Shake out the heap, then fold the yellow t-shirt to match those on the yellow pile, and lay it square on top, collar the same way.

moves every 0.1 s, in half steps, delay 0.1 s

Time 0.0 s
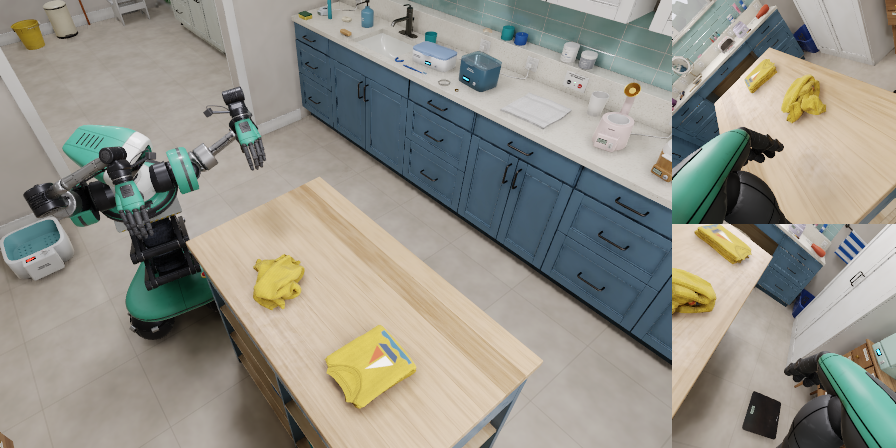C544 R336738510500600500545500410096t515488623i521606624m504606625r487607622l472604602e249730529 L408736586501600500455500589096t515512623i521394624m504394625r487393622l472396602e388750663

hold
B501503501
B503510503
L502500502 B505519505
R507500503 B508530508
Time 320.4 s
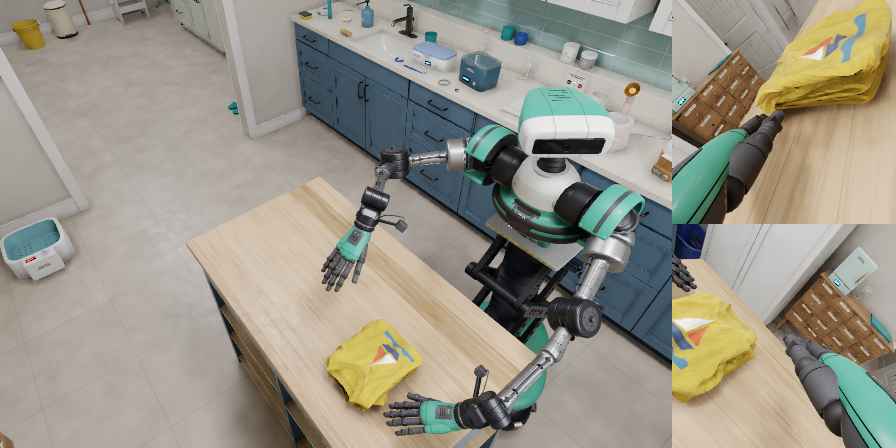C544 R501747461499600500435500424030t555604574i527644597m504654602r482645597l460623585e536725558 L543797372487599503597514479030t555396574i527356597m504346602r483356598l460377585e636743416

L488498511
L485498515
L487500517
L487498517
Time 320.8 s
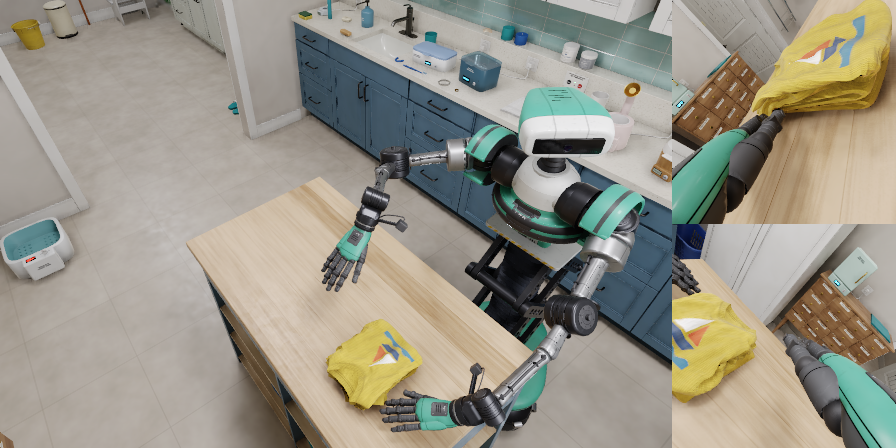C544 R501747461499600500435500424030t555604574i527644597m504654602r482645597l460623585e536725558 L541797374486599503597514479030t555396574i527356597m504346602r483356598l460377585e634742417

L489496515
L493496514
L493492514
L492490512
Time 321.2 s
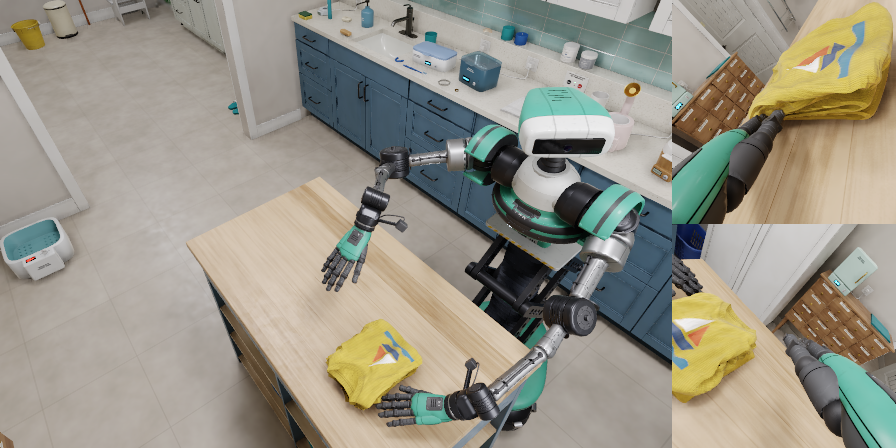C544 R501747461499600500435500424030t555604574i527644597m504654602r482645597l460623585e536725558 L539797377486599503597514479030t555396574i527356597m504346602r483356598l460377585e634744417

L492490512
L492492512
L492494512
L490494512
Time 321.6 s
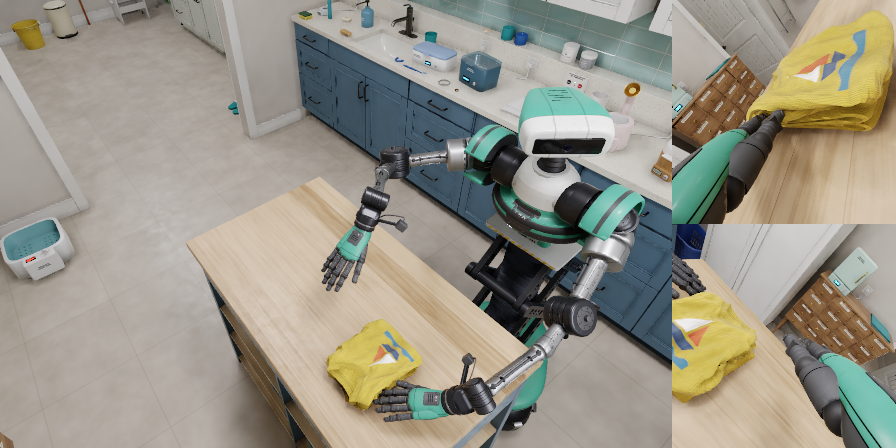C544 R501747461499600500435500424030t555604574i527644597m504654602r482645597l460623585e536725558 L537795380486599503597514479030t555396574i527356597m504346602r483356598l460377585e634744417

L490496512
L492498512
L492498512
L494498509
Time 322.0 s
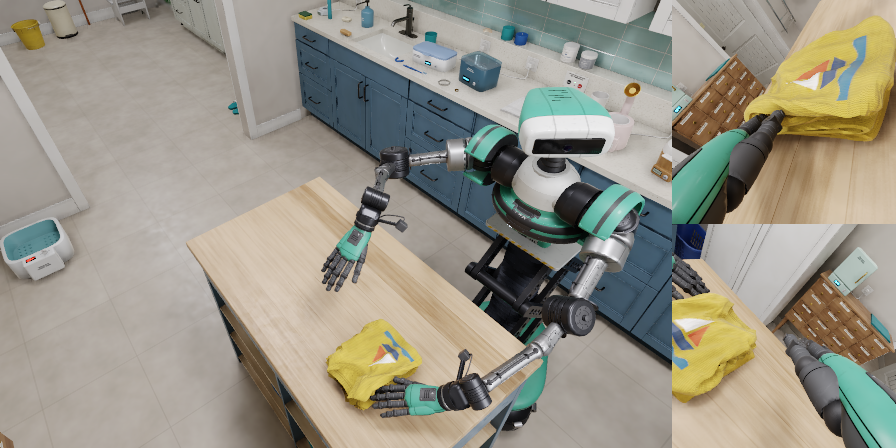C544 R501747461499600500435500424030t555604574i527644597m504654602r482645597l460623585e536725558 L535794382486599503597514479030t555396574i527356597m504346602r483356598l460377585e634745418

L495498507
L497498505
hold
hold
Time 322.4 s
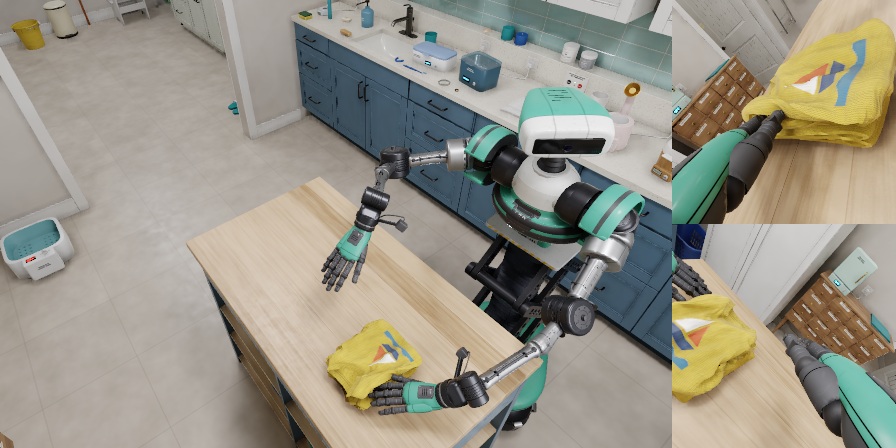C544 R501747461499600500435500424030t555604574i527644597m504654602r482645597l460623585e536725558 L534794383486599503597514479030t555396574i527356597m504346602r483356598l460377585e633745418

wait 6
L502498500
L502496500
L502494500
L504494497
L507492494
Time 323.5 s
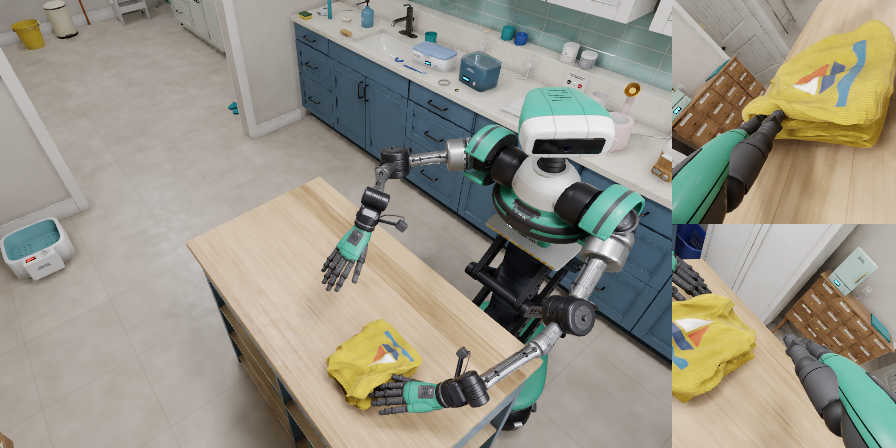C544 R501747461499600500435500424030t555604574i527644597m504654602r482645597l460623585e536725558 L534794383486599503597514479030t555396574i527356597m504346602r483356598l460377585e634745418

L509492492
L512492489
L517494482
L522494477
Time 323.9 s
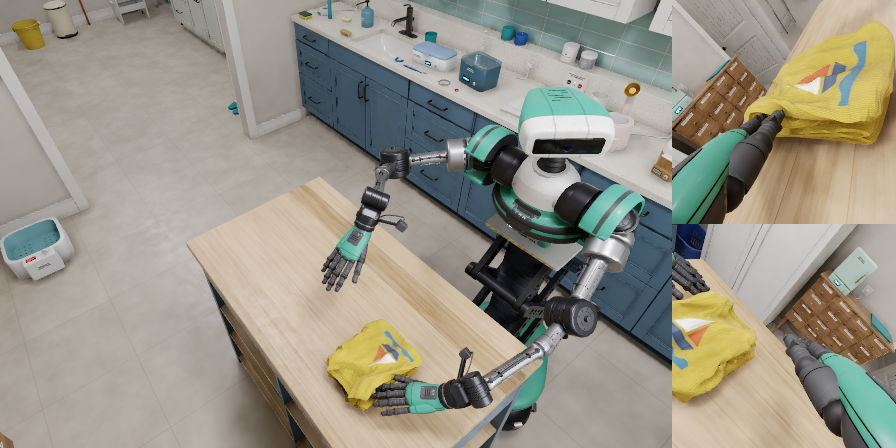C544 R501747461499600500435500424030t555604574i527644597m504654602r482645597l460623585e536725558 L536792382486599503597514479030t555396574i527356597m504346602r483356598l460377585e635745417

L525494474
L526492476
L523492483500498498500
L521488492500494498500e529504482
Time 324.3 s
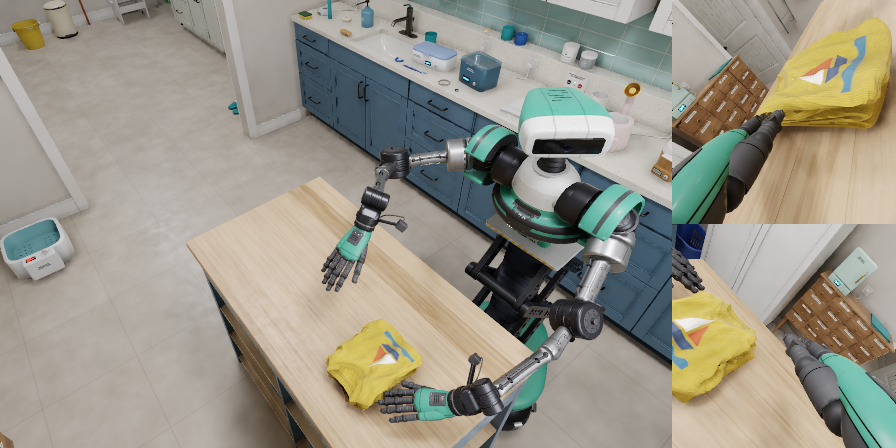C544 R501747461499600500435500424030t555604574i527644597m504654602r482645597l460623585e536725558 L541791377486599503597514479030t555396574i527356597m504346602r483356598l460377585e638745415

L522480498500488498500e542510477
L524470505502484498500e550514477
L527462513501482496500
L530456516499480496500
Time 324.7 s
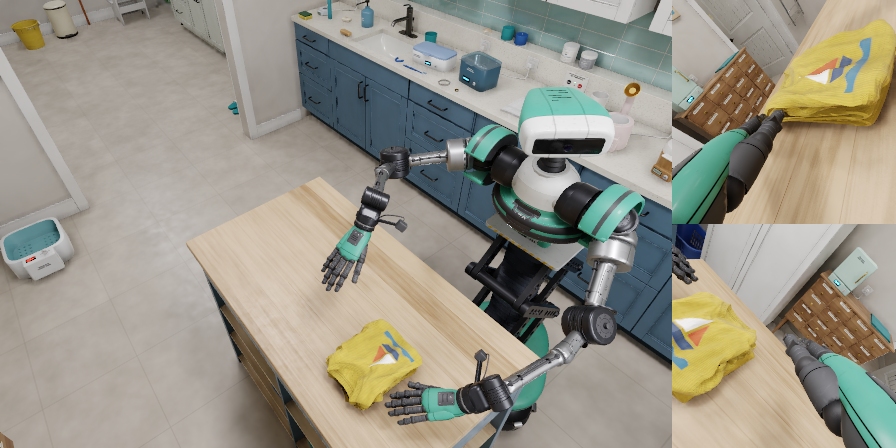C544 R501748461499600500435500424030t555604574i527644597m504654602r482645597l460623585e536725558 L545787376487599502598513486030t555396574i527356597m504346602r483356598l460377585e646747411

L530450518499480496500
L528450519501480496500
L524448519501480496500
L522450520501478496500
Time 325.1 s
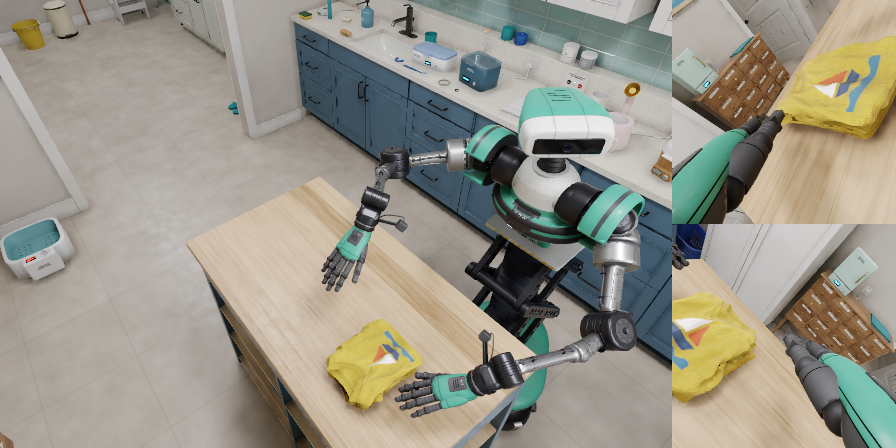C544 R501747461499600500435500424030t555604574i527644597m504654602r482645597l460623585e536725558 L551778379489599500599511501030t555396574i527356597m504346602r483356598l460377585e656748407

L519448523503476493500
L517446525502474491500
L516444527502474491500
L514442530501476494500
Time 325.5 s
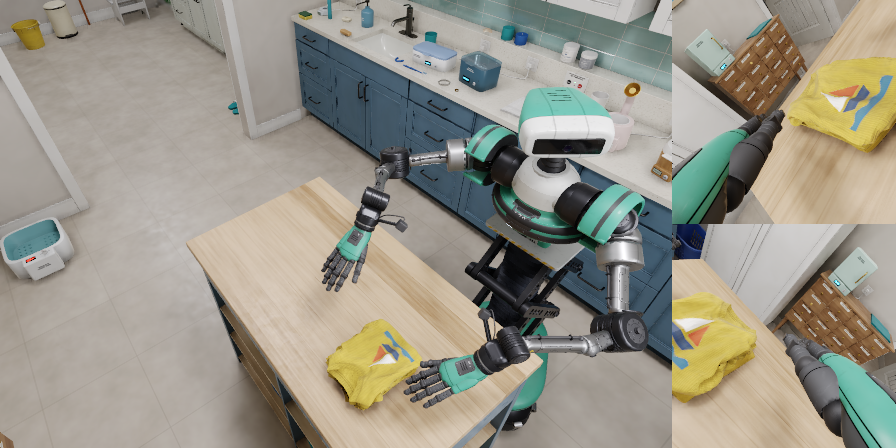C544 R501747461499600500435500424030t555604574i527644597m504654602r482645597l460623585e536725558 L555767384493600499598507518030t555396574i527356597m504346602r483356598l460377585e660745405

L512442530501476494500
L510444531503478493500
L508450527503482493500
L505456524501484496500
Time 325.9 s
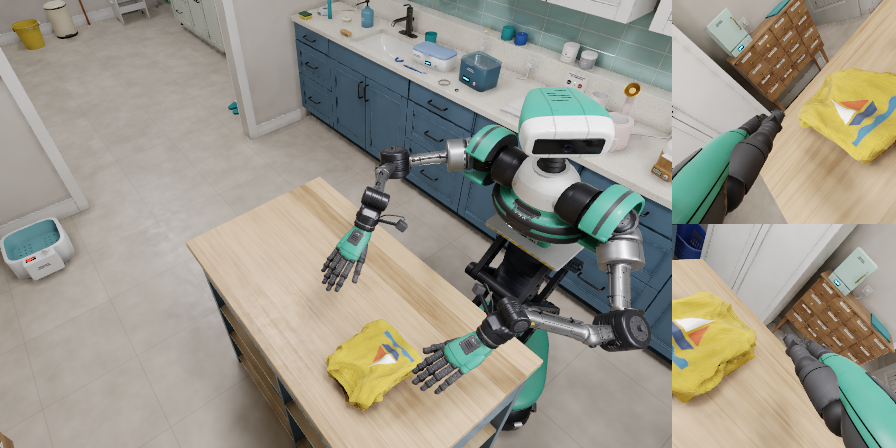C544 R501747461499600500435500424030t555604574i527644597m504654602r482645597l460623585e536725558 L558755390497600500594503535030t555396574i527356597m504346602r483356598l460377585e659742404

L504468518499488496500
L503478514502492498500
L502488508
hold
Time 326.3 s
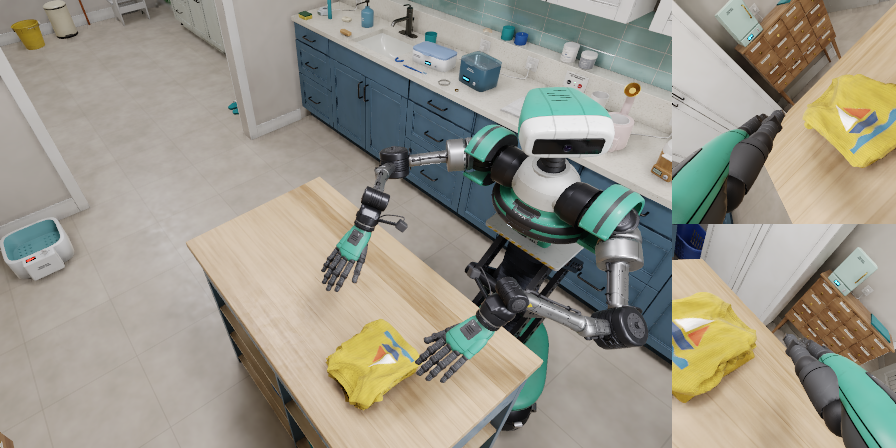C544 R501747461499600500435500424030t555604574i527644597m504654602r482645597l460623585e536725558 L558748394500600500590500543030t555396574i527356597m504346602r483356598l460377585e656739404

hold
hold
Rt503498501i500498502m500499501
Rt519481512i498490511m500493507r500498503
Rt521452530i496479519m500479517r502490510l502497504
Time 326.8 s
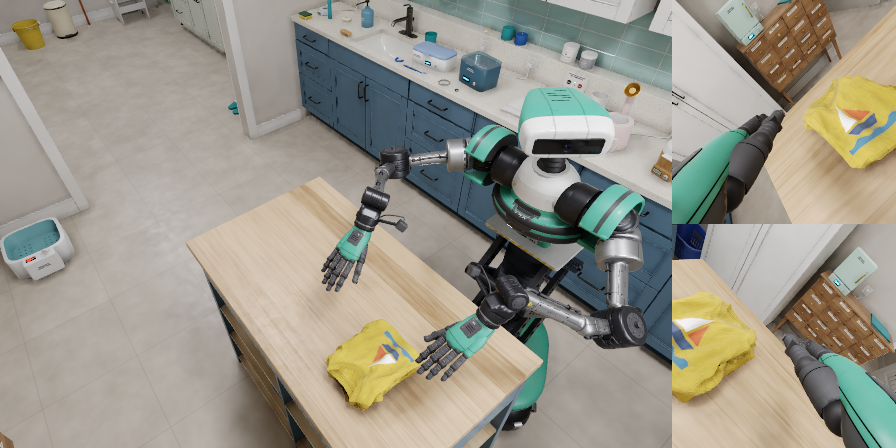C544 R501747461499600500435500424030t558602575i526642598m504653602r482645597l460623585e536725558 L558748394500600501590500543030t555396574i527356597m504346602r483356598l460377585e656739404

Rt499425543i495471521m500469519r503480516l505493508
Rt456412538i497473516m500463515r504474517l509487513
Rt442431519i498483508r503479512l509486512
Rt460460503m500487502r502482508
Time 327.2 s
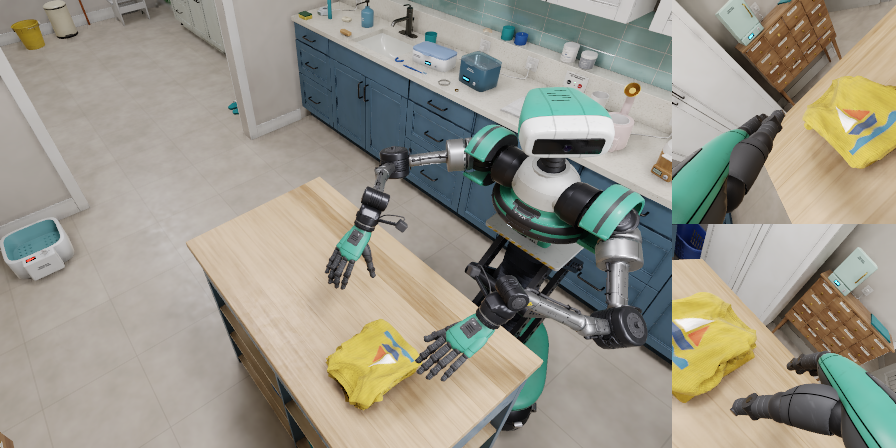C544 R501747461499600500435500424082t548514625i522610622m504614624r486621616l468613596e536725558 L558748394500600501590500543030t555396574i527356597m504346602r483356598l460377585e656739404

Rt485483497l503494504
Rt492494498
Lt501500500i500501501
Lt513510505i499506506m500503503
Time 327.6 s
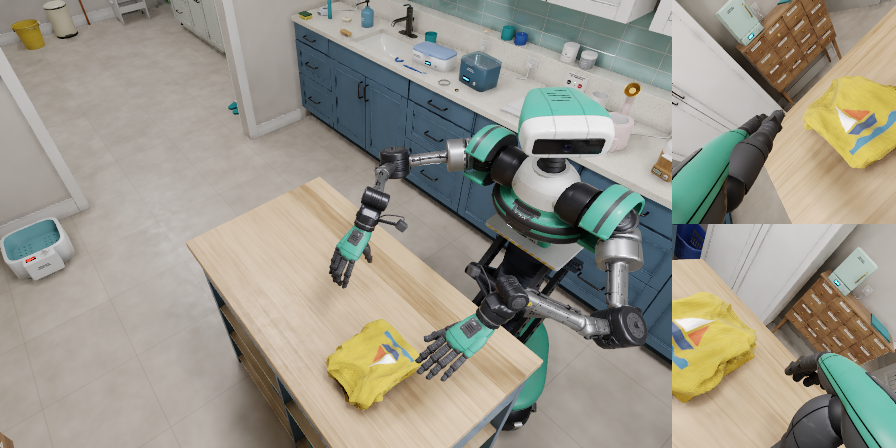C544 R501747461499600500435500424096t518488623i521606624m505607625r487607622l472604602e536725558 L558748394500600501590500543030t555396574i527356597m504346602r483356598l460377585e656739404

Lt523536522i497517516m500513511r501506506l501501502
Lt510565539i496526521m500529519r502515513l504506507
Lt474585544i496525518m500538518r503522516l508512513
Lt445580527i497519511m500529511r503524515l509514512
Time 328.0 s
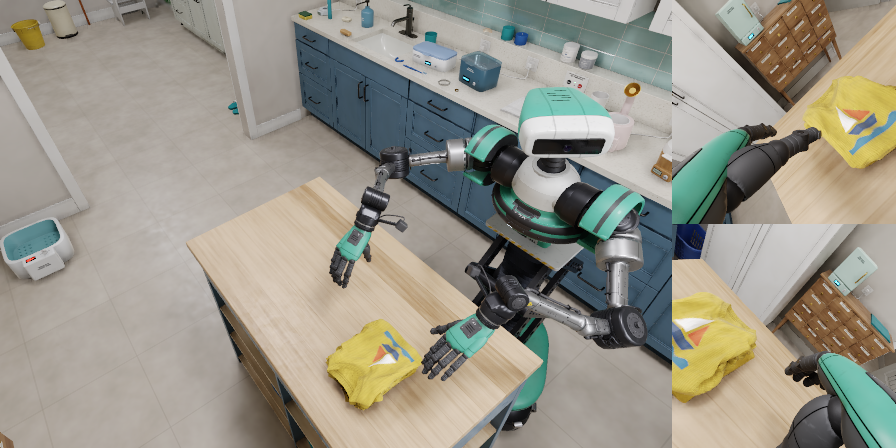C544 R501747461499600500435500424096t515488623i521606624m505607625r487607622l472604602e536725558 L558748394500600501590500543056t575445606i523378616m504369619r484367608l463381590e656739404

Lt452552509i498513506m500517504r503518509l507508507
Lt474526498r502514506l503504503
Lt488509497i500503501l502504503
R500498502 L502498502t492503499
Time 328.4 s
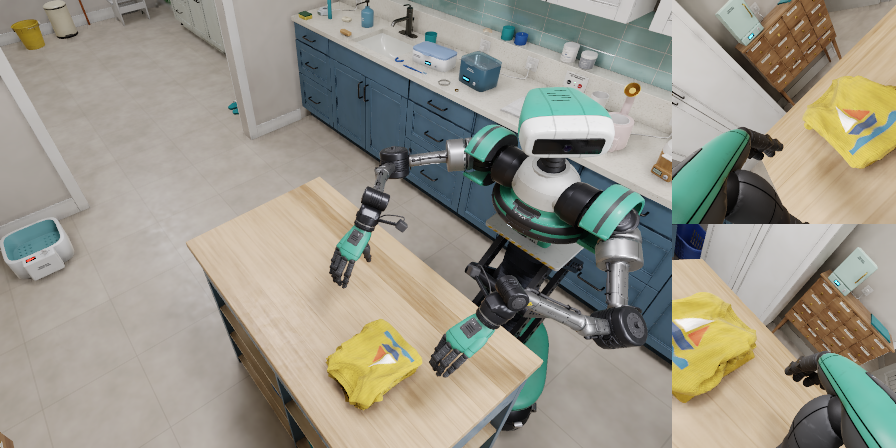C544 R501747461499600500435500424096t515488623i521606624m505607625r487607622l472604602e536725558 L558748394500600501590500543096t522511624i521394624m504393626r488391621l471394601e656739404

R508498511 L509498506498500500500
R519496521498500500500 L521496512498500502500
R533494532496500503500 L537494519497500505500i500497499
R543492542495500505500 L548490525497500505500
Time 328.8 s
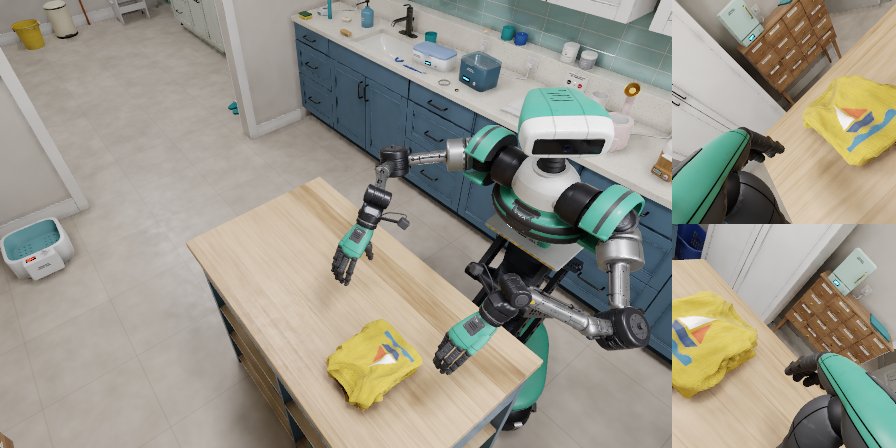C544 R503747463499600500435499424096t515488623i521606624m505607625r487607622l472604602e536726561 L561748396499600500590501543096t515512623i521397625m504393626r488393622l472395602e658739404

R551490549495500505500 L553492530497500505500
R551490551496500503500e511496563 L553490530497500505500
R549490551496500503500e513490563 L553492530499500504500
R549492549496500503500 L555492528499500506500
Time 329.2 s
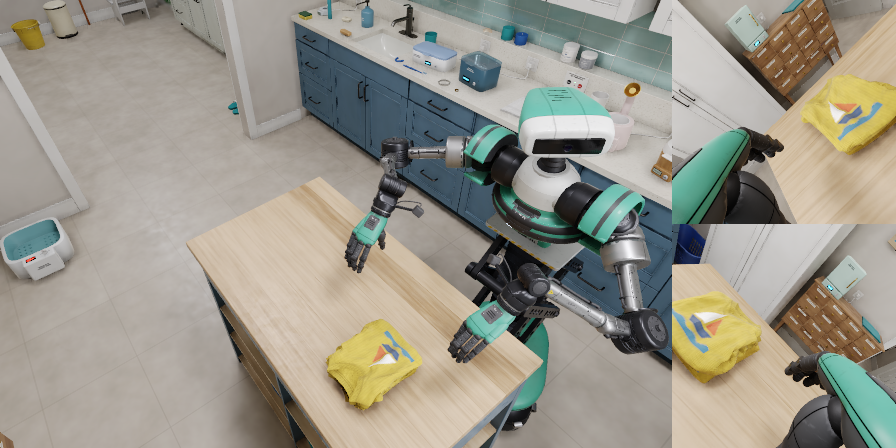C544 R513745473495600496435494424096t515488623i521606624m505607625r487607622l472604602e537726573 L571746402495600497590506543096t515512623i521395624m504393626r488393622l472395602e668741402

R549492549495500503500 L555494530497500505500e558494494
R549490549495500503500 L553490530497500505500
R547490550496500503500 L553490530499500504500
R544492546496500503500 L548492527499500504500
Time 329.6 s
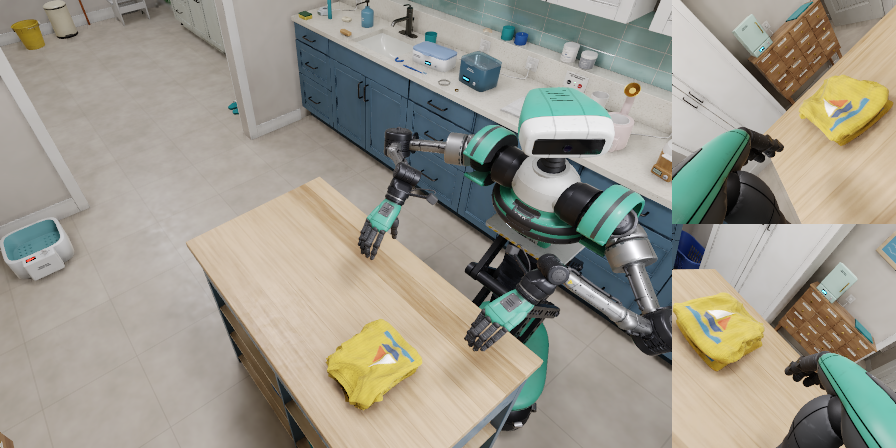C544 R522744483492599492435489424096t515488623i521606624m505607625r487607622l472604602e541725586 L582744408490599495590511543096t515512623i521395624m504393626r488393622l472395602e680740401

R536494535 L539494521499500504500
R525496523498498500500 L525496513498500502500
R511498512 L511498506
R503500504500500500500
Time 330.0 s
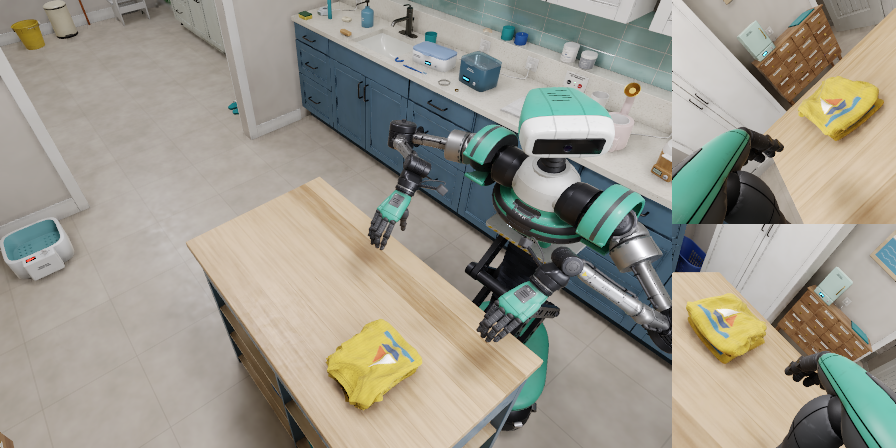C544 R529742490491599490436486424096t515488623i521606624m505607625r487607622l472604602e545723595 L589743412487599494589514543096t515512623i521395624m504393626r488393622l472395602e689738402

hold
hold
R500498500
hold
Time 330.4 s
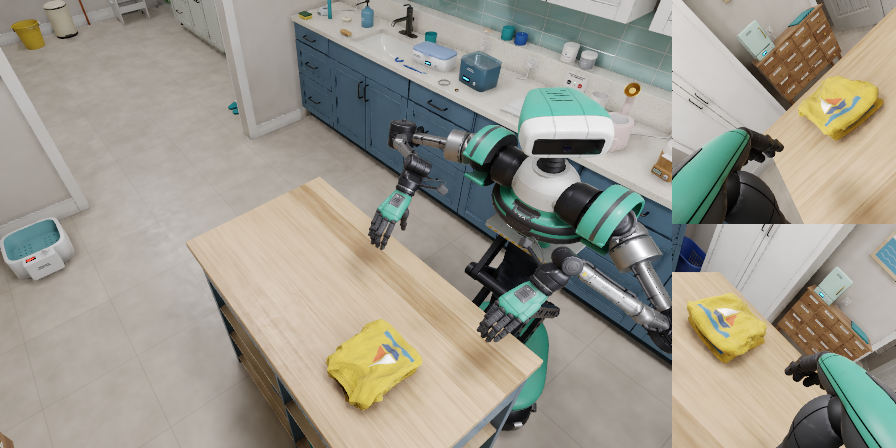C544 R529743490491599490436486424096t515488623i521606624m505607625r487607622l472604602e545723596 L589743412488599494589514543096t515512623i521395624m504393626r488393622l472395602e689738402

hold
hold
hold
hold
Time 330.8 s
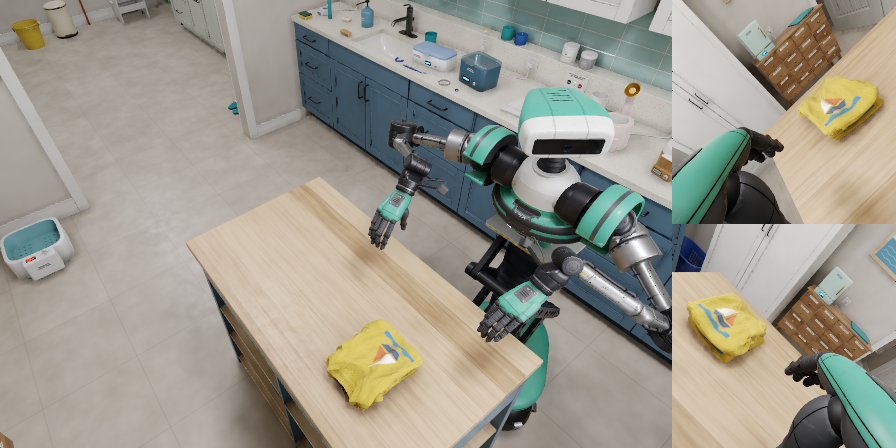C544 R529742490491599490436486424096t515488623i521606624m505607625r487607622l472604602e545723596 L589743412488599494589514543096t515512623i521395624m504393626r488393622l472395602e689738402

hold
hold
hold
hold
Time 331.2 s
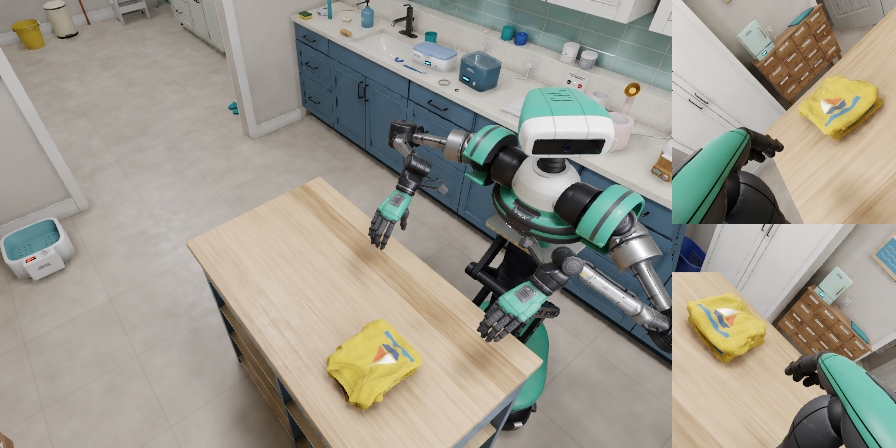C544 R529742490491599490436486424096t515488623i521606624m505607625r487607622l472604602e545723596 L589743412488599494589514543096t515512623i521395624m504393626r488393622l472395602e689738402

done
